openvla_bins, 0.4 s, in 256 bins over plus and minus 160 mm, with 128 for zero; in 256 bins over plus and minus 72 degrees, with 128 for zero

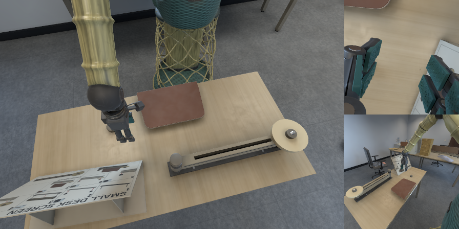R -166 56 668, 1 46 89, 12 88 -46, 63. Base. Camera 1507, -1 -46 -89

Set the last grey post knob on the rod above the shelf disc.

70 101 158 127 109 91 143 128 128 128
